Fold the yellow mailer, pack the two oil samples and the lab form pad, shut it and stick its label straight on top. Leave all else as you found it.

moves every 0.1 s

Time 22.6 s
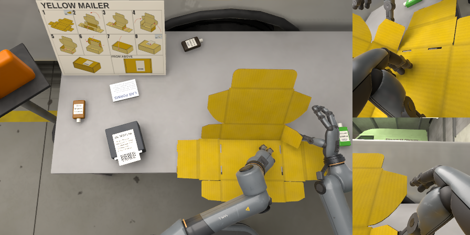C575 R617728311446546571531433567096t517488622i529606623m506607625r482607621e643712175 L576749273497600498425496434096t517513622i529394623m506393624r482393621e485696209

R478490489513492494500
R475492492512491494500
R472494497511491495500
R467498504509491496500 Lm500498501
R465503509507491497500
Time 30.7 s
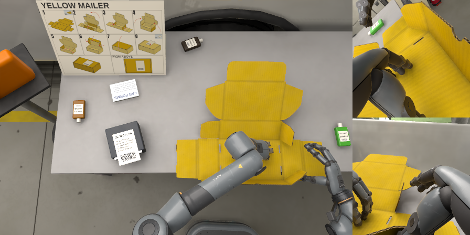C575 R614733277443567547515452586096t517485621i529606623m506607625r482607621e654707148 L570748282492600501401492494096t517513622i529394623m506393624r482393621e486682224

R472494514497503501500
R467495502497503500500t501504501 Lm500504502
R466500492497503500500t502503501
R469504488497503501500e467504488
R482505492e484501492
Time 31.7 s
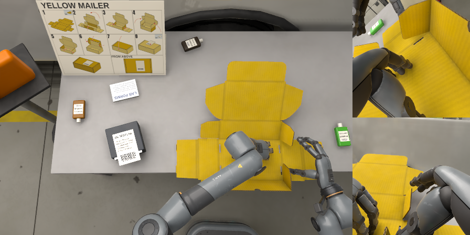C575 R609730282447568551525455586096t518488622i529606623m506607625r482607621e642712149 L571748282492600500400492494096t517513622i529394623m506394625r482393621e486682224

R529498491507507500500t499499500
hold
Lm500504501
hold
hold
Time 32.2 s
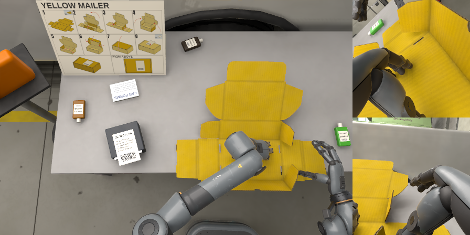C575 R616729280450564559530450581096t517487622i529606623m506607625r482607621e640711144 L570748282492600501400492494096t517513622i529394623m506393624r482393621e486682224

hold
hold
Lm500504502
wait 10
Lm500504503
hold
hold
hold
Lm500503501
hold
hold
hold
Lm500503501
hold
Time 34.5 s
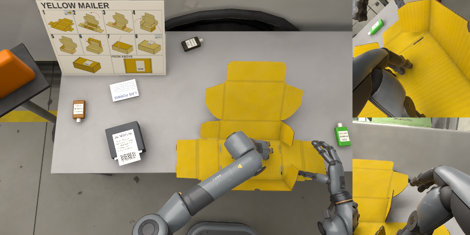C575 R616729280450564558530450581096t517487622i529606623m506607625r482607621e640711144 L570748282492600501400492494096t517513622i529394623m506393625r482393621e486682224

R506502499 L497505497498498504500
R522505493502502501500 L497490495498492505500
R536508487503503502500 L497476490497486505500
R541509483503503502500 L496469483498484505500m500501500
R542509482503502502500 L492473476498484506500m500498499
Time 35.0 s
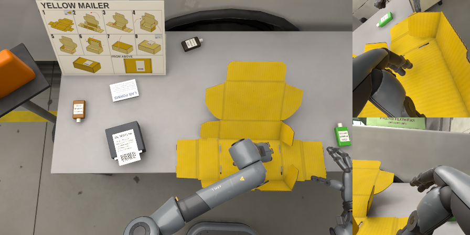C575 R632733274451561563535447578096t517487622i529606623m506607625r482607621e647708138 L568739276486599496405485474096t517513622i529394623m506396626r482393621e481680222

R542509483503502502500 L492477475498484506500
R538511486503503502500 L493483478498483504500m500498499e487496493
R528517490503502502500 L496492482499483502500
R517524493504500501500 L498499484499483501500
R509534496505500501500 L499502485499483500500
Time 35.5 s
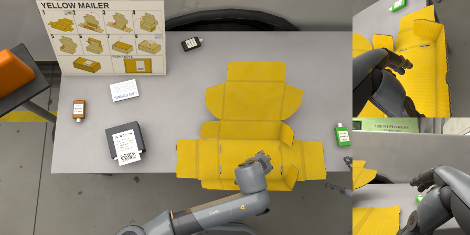C575 R647742268451555568538443573096t517487622i529606623m506607625r482607621e657702134 L565733265484598489419480445096t517513622i529394623m506393625r482393621e474680217

R505536498505500501500 L500502486500483499500
R502522499 L500502487500483499500
L500502487500483500500
R499500500 L501502487500483500500
L501507489500484499500
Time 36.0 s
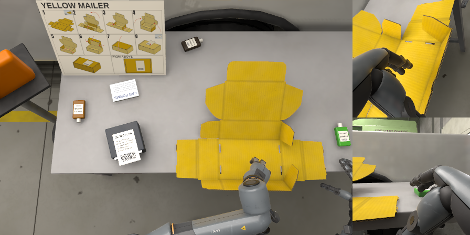C575 R648750268450552570539441571096t517487622i529606623m506607625r482607621e657703138 L566734258489598484440481422096t517513622i529394623m506393625r482393621e473686211

L503523494501485497500
R499500503 L503535499501487496500
R494500510 L501530499499493498500
R489500517 L499519498
R488500520 L498515498499500501500
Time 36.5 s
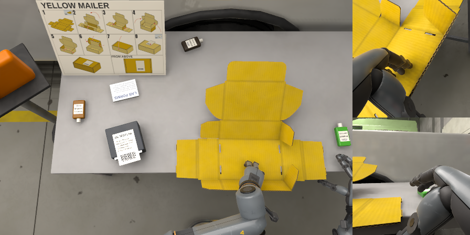C575 R645750272450552570539441571096t517487622i529606623m506607625r482607621e655705141 L567746257495598483452483414096t517513622i529394623m506393625r482393621e476693204

R489499518 L498514498498500501500
R494496511499499501500
R498491505498499502500 Lm500499501
R499479504495498504500 Lm500499502
R498470506491496507500 L498511498
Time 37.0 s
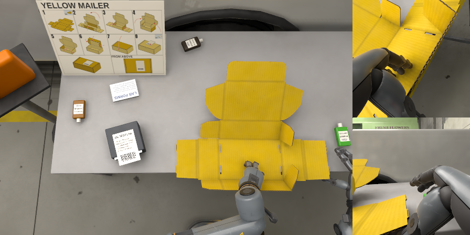C575 R642744277447552567539445574096t517486622i529606623m506607625r482607621e656705144 L567747257496599485452485414096t517513622i529394623m506394623r482393621e476694203

R493469508489494510500
R489475508489492512500 Lm500498502
R486482509489491512500t501501500
R486488510488490511500 Lm500498502
R486491510489490511500
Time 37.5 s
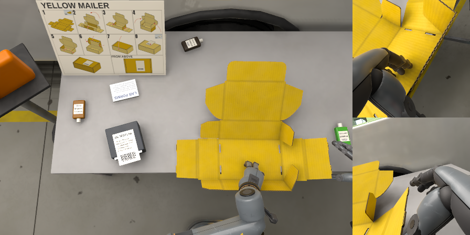C575 R635732280428551546535470589096t516487622i529606623m506607625r482607621e676693152 L567747257496599486452486413096t517513622i529394623m506394624r482393621e475694203

R487495512489491510500
R489500520489491506500
R490504528489491504500 Lm500497501
R492506532489492503500t502501500e511462563
R493507532490492502500t502502501e501465562 Lm500497501
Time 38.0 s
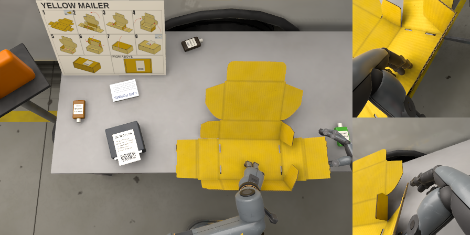C575 R628732291415548520520494598096t517487621i529606623m506607625r482607621e689673179 L567747257496599486452486413096t517513622i529394623m506394625r482393621e475694203

R492507531489490502500t502502501e492469562
R491508533488489503500t502503501e482475560 Lm500496501
R490510534487489502500t502504501e472485559 L496512499495503501500
R489512534486488502500e461494557 L493513500496509501500
R488511530487488501500t502503500 L490514502496515500500
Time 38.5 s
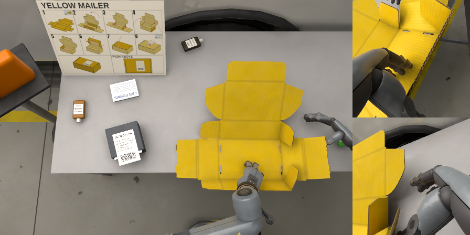C575 R623737306411545490498517598096t517490622i529606623m506607625r482607621e677663212 L566747257496599488445488418096t517513622i529394623m506394625r482393621e474693203

R487506521491491500500 L488514503496517500500m500495500
R484502512494492500500 L488515503496517501500m500494500e489484508
R476502508496490500500 L488515504497516501500e491483510
R470499504496490502500 L488515505497516501500t499499500m500494500
R472492494496495505500 L488516506497517501500
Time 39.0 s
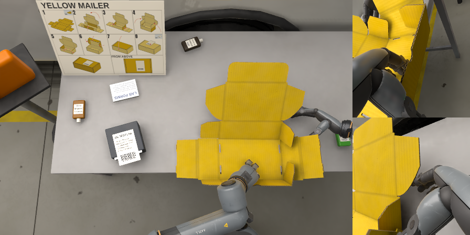C575 R611736310414541470480526594096t518492622i529606623m506607625r482607621e659667225 L561748259497600494421493439096t518513622i529394623m506394625r482393621e467685205

R480487483496501507500t501500500 L489516507497517501500t498499500m500493500
R488483475497504507500 L489516507497517502500
R492484471498506506500 L490516506497514503500
R495489471499509505500 L493515504m500493500
R497494473500509504500
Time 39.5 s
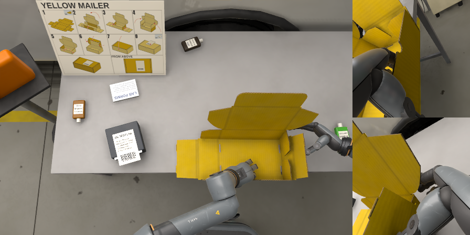C575 R605728295407531479487528595096t518492622i529607623m506607625r482607621e676658215 L558749262499600497409498458096t516512622i529394623m506393624r482393621e464678208

R498496477499508504500
R495498484499508504500t499500500 Lt500499500
R486501493501508504500 Lm500495501
R479505500502508503500 Lt500498500
R476511503502508502500 Lt501497500
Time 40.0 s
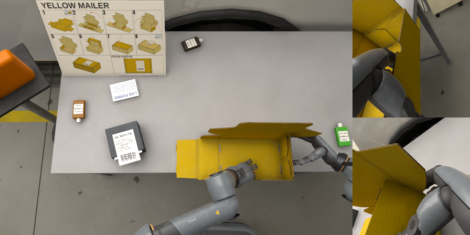C575 R600727289403525494501525597096t517490622i529607623m506607625r482608620e683663203 L558749262499600497409498458096t517511622i529394623m506392624r482393621e463678208

R478516505503508500500 Lm500495501
R482522506504508497500i500499501
R488522506504507495500 L497514502495500505500
R495515505
R498509504501502499500 Lm500495501
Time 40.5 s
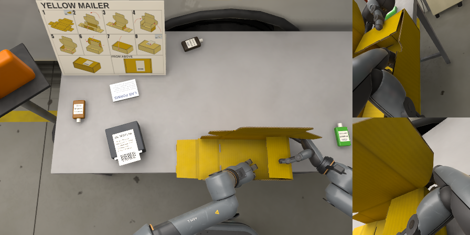C575 R594733291405529505511519598096t519490622i529605624m506607625r482607621e679680195 L558749262499600497409498458096t518508622i529394623m506392624r482393621e463678208

R499506503
Rt498502500
Rt497502500 Lm500495501
Ri500502499
hold
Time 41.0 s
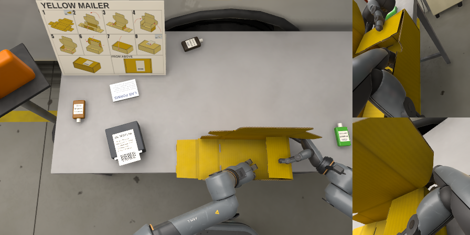C575 R594733291405529505511519597096t519490622i529604624m506607625r482607621e679681195 L558749262499600497409498458096t518508622i529394623m506393625r482393621e463678208

hold
Rt497502501i500503499
Ri500504499
Rt496502500i500504498
hold
Rt497502500 Lt499500500
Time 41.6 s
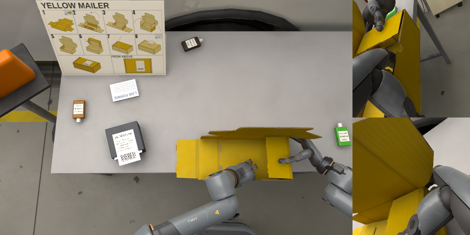C575 R594733291405529506512519597096t517490622i529606623m506607625r482607621e679681195 L558749262499600497409498458096t518508622i529394623m506393625r482393621e463678208

hold
hold
Ri500504498
Lm500495501
hold
hold
Ri500504498
hold
Rt498502500
Ri500505498 Lm500495500
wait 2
Ri500502499 L501492501495500506500
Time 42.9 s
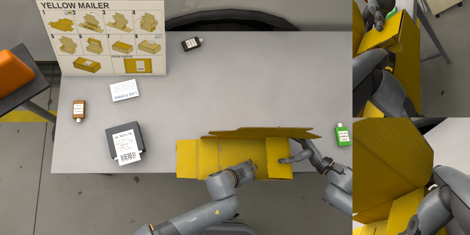C575 R594733291405529506512519597096t517491622i529608623m506607625r482607621e679681194 L558749262499600497409498458096t517508622i529394623m506392624r482393621e463678208

L505471501495501506500
Ri500501499 L510453502496503505500m500501500
Ri500501499 L508450498t500501501m500504500
L507462499499502502500t500502501m500504500
L507478504t500504500m500503500
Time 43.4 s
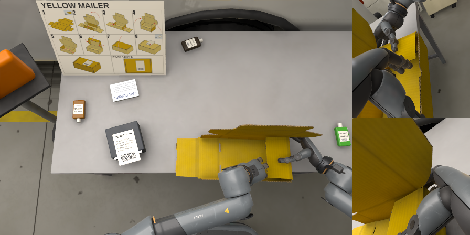C575 R594734292405529506512519597096t517491622i529605624m506607625r482607621e678681194 L561729262493599493408491461096t517510622i529394623m506391625r482393621e463670215

L513489521
L520495536
Ri500504498 L519497534
Rt499501500i501505497 L513500523
L507508510500499500500
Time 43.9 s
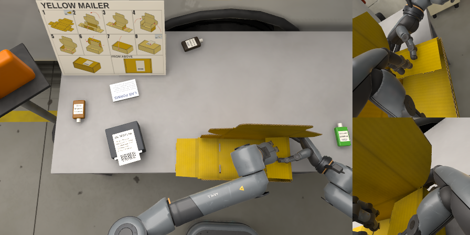C575 R594734292405529506512520597096t517491622i529605624m506607625r482607621e678681194 L569726276492599492408490462096t517513622i529394623m506393625r482393621e474669224

R503500500501501499500i501506497 L505517502
R518492502502502497500 L505525498501496499500
R534485504504504495500i501505497 L506527497501494498500
R541486504506506493500t499498501 L504518497501496499500
R539494504506507491500t500496501i500502499 L501507498
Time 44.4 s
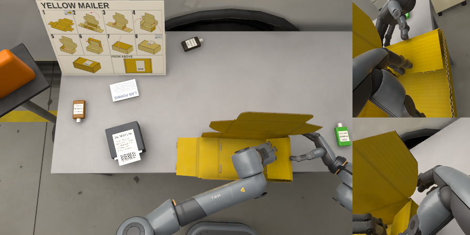C575 R606730293408536513519514597096t516491622i529607623m506607625r482607621e683679188 L572737275494600493411492456096t517513622i529393623m506393625r482393621e477676223

R522502500505504493500t501496500i500499500 L500502499500499500500
R505509494503499495500
R495518484503494494500
R491524476504490491500 L501502500
R487520473503490491500 L507511499500497500500
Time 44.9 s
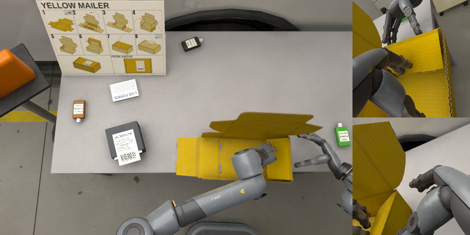C575 R610737287413548512515503599096t517487622i529602625m506607625r482607621e684680183 L572737275495600493411492455096t517513622i529393623m506393625r482393621e477676222

R484509477503493494500 L513520497501494499500i500501500
R488503486502496497500 L514523497501495500500e512513499
L513521499500498500500
R498500500 L513512501i500499500
R496500500499499501500i500505498 L513504499500500499500i500499500
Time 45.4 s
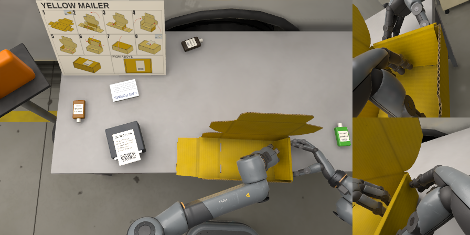C575 R606740281415552508509500600096t517487622i529603625m506607625r482607621e684681181 L579747274497600493414493450096t517513622i529396624m506393625r482393621e483682222

R495499499 L513499499i500498500
R494499498i501506498 L514499499500500499500
R493499499500499501500 L515499498500501498500i501490497
R492499499501498501500i501506498 L516500497i502485495
R492499500 L511505497499502499500i502482494
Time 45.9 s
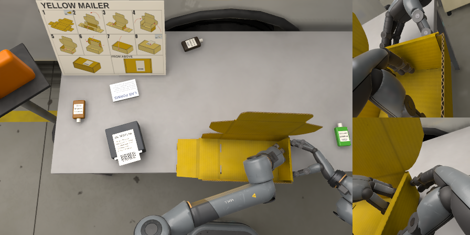C575 R605739280415552507508500600096t515487622i529607623m506607625r482607621e684680181 L585746275498600494414495448096t517513622i528404626m506395625r482393621e487684223

L505510497499502501500i502481493
R497500501500500500500t503500500 L501510498i502483493
R501500501500501499500i500501500 L500507498499501501500i502483493
R507498500500502494500t504500500 L500507498i502482492
R511494498499502488500i500499500
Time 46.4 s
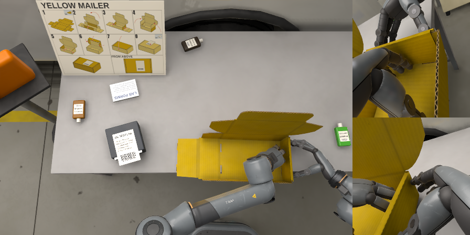C575 R606739280417555507509500600096t516487622i529609622m506607625r482607621e685680181 L585749274498600494414495449096t517513622i529395623m506388623r482393621e487685223

R510490496498501484500i500498501 Li501489495m500505502
R505486497498501483500 Li501493497m500508502
R501484499498501482500 Li500496499m500510503
R499483500498500482500 Li500499500m500511503
R498483500497499482500i500499500 Li500502501m500511503
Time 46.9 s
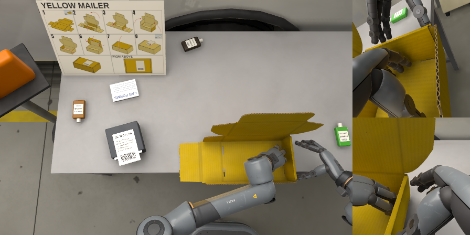C575 R610732279439579506511500599096t519487622i529607623m506607625r482607621e689671182 L585749274498600494414496450096t517513622i529390621m506388623r482393621e488685223

R497484499497499482500t499500500 Li499506502m500511503
R493486500497499481500 Li499508503m500511503
R488489501498499481500t498500500 Li499507503m500511503
R483493505498500482500e486503530 Li500500501m500511502
R481496507498501483500e482505533 Lm500511502
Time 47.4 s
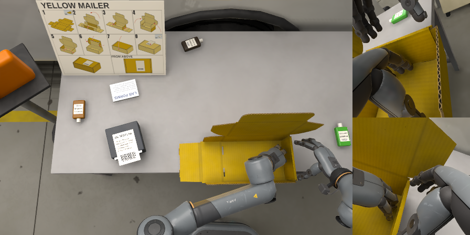C575 R606726279469595502510501599096t517487622i529606623m506607625r482607621e686666194 L586749274499600494414496450096t517513622i529398625m506391624r482393621e488685223

R487498505499501489500 Li500496499m500512502
hold
hold
hold
Lm500510502
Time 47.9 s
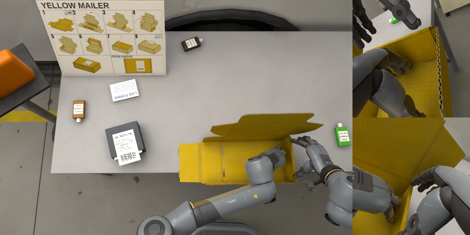C575 R603726280479598501511501599096t517487622i529606623m506607625r482607621e683667200 L586749274499600494414496450096t517513622i529395624m506393625r482393621e488685223

hold
Li500498499
R500500500
hold
Lm500509502
Li500497499
hold
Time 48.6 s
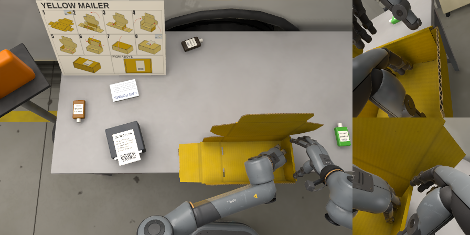C575 R603726280479598501511501599096t517487622i529606623m506607625r482607621e683667200 L586749274499600494414496450096t517513622i529396624m506394625r482393621e488685223

hold
Lm500508501
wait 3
Li500498499m500508502
hold
hold
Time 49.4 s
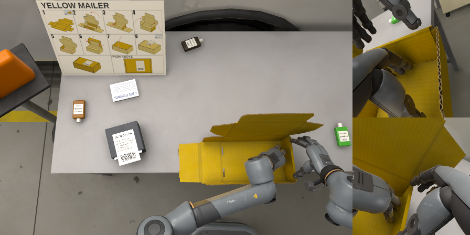C575 R603726280479598501511501599096t517487622i529606623m506607625r482607621e683667200 L586749274499600494414496450096t517513622i529396624m506393625r482393621e488685223

Li500498499
hold
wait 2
R502504502499498500500 L498507499
R505509502499496500500 Lm500507502
R505511501499497500500 L499507498
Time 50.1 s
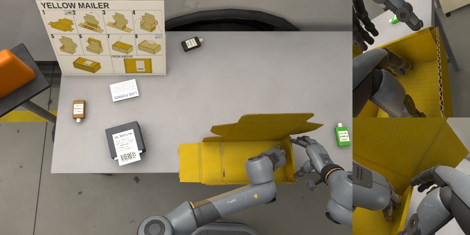C575 R604727280479598500508502600096t517487622i529606623m506607625r482607621e683667200 L586749274499600495414496450096t517513622i529398625m506394625r482393621e488685223

R503513499498499499500
R501513498498500499500
R502515497497500499500 L498507498497500503500m500505501
R503519496496500498500i500498501 Lm500505501
R503524496 Lm500505501
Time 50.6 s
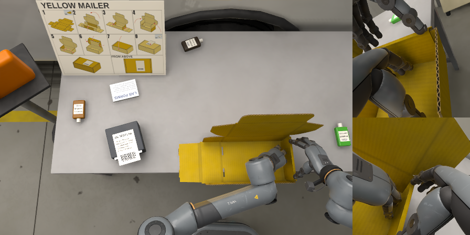C575 R604730279480598499506503600096t518487622i529609622m506607625r482607621e683668199 L586748274498600495414495449096t517513622i529398625m506394625r482393621e489685223

R503524496495501498500
R504524496i500496502 Lm500504501
Ri499494502
hold
R504524497496501499500t499499499i499494502 Lm500504501
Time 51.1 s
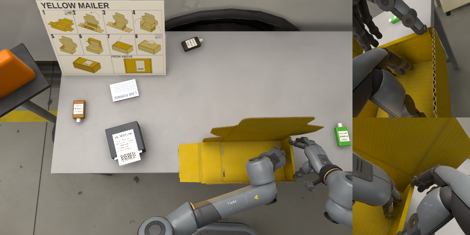C575 R604730279480598499506503600096t518487622i529607623m506607625r482607621e683668200 L586749274498600495414495449096t517513622i529398625m506394625r482393621e489685223

Ri499494502
Rt498500500 Lm500503501
Rt498502500
Rt498503501
Rt498504501i499495502
R504524495t499506502
Rt499507502i499494502
Lm500503502
Rt498507502i499492503
Ri499491503 Lm500502501
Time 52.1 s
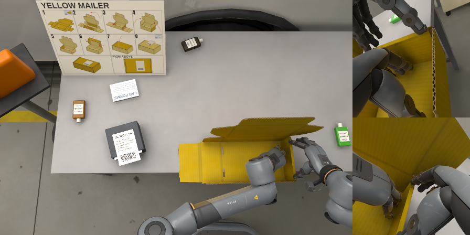C575 R604730279480598498506503600096t518488622i529609622m506607625r482607621e683668199 L586748274498600495414495449096t517513622i529398625m506394625r482393621e489685223

Rt498507501i499490503
Rt498506501i499489504
Rt498505500
Rt498504500i499488504
Rt498504500i499487504
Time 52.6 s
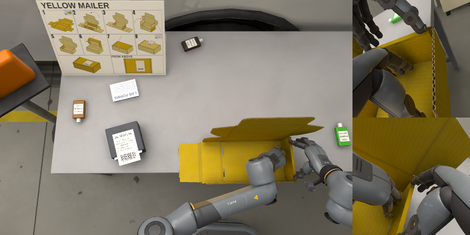C575 R604730279480598498506503600096t517488621i529609622m506607625r482607621e683668200 L586748274498600495414495449096t517513622i529398625m506393625r482393621e489685223

R504524497
Ri499486505
Rt498505501i498485505 Lm500502501
hold
Ri498485505 L500507501
hold
Ri498485505
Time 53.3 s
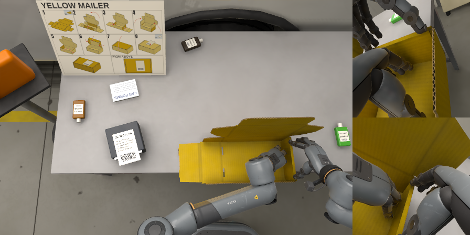C575 R604730279480598499506503600096t517487621i529607623m506607625r482607621e683668200 L586748274498600494414495449096t517513622i529398625m506393625r482393621e489685223

R503521497496501499500i498485504 L498501500
R502512498498501500500t498506501 L492483498
R501502499499501500500 L487463497498499501500m500502500
R499490498500500501500i498484504 L484452497496496500500m500499499
R498482495500498501500t499502500i499488503e506487499 L481455493494494499500m500498499
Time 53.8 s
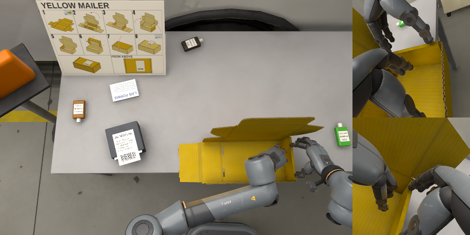C575 R604727279478598500507502600092t515492622i528593627m506607625r482607621e684668198 L580733272498599490416492446096t517513622i529398625m506394625r482393621e482680223

R499483494500491499500t501497500i500503500 L478467488495490498500
R499492494499485497500t502495500i501512497 L475480484496485497500
R499497494499483497500i501513497 L474488484495483497500
R499497495499483498500 L473491487495484496500
R500497496499483498500 L471494492496485494500e473494475
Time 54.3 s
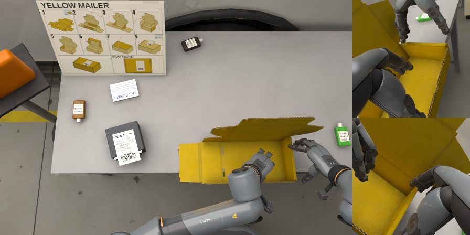C575 R604723276484598493479503598096t517487622i529604624m506607625r482607621e687659198 L567723264509598482433492426096t517513622i529398625m506393625r482393621e467677214

R499498497499483497500 L469496496496485493500
R497498497499483497500 L468497498496484493500
R494498498500483498500 L469497498496484492500
R490500498501483498500 L469497498497485492500
R486502498501482498500 L469497500497485492500
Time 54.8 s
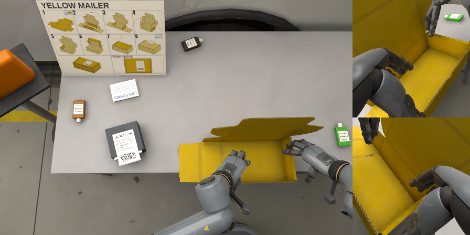C575 R601723274492599489449505586096t517487622i529604624m506607625r482607621e687654201 L550721263528594481457495410096t517513622i529398625m506393625r482393621e454673198

R484502498501482498500 L468499503497485492500
R484502499502483498500 L467501505498486491500
R484502500502483498500e491496515 L465503507498486490500
R483502500501483498500 L465505509498486490500
R483502501501483498500 L465505511499485490500
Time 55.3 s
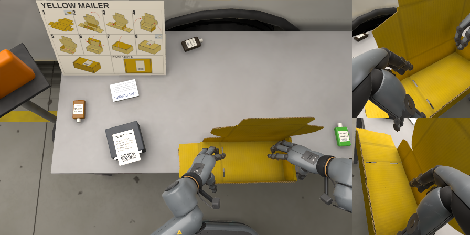C575 R592724274499600490423505564096t517487622i529604624m506607625r482607621e682653209 L532721267549586488483496402096t517513622i529398625m506393625r482393621e446666182

R483502501502483498500 L465504511499485490500
R482501502502483498500 L465504510499486490500
R483506502501483498500 L468506515500486490500
R486518502501484499500 L478514530501487490500
R490529502501487500500 L489522543502488491500
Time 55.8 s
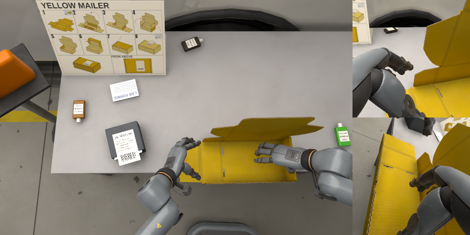C575 R583729275504600494408506537096t517487622i529604624m506607625r482607621e674654218 L517726279566575503508497400096t517513622i529398625m506393625r482393621e445668174

R495532502500493500500 L494524549503489492500
R500531500 L495524549503489492500
R501529499 L495524547503489492500
R501526499e494511501 L497522547503491493500
R502521499500500499500e495506502 L501517551502495496500
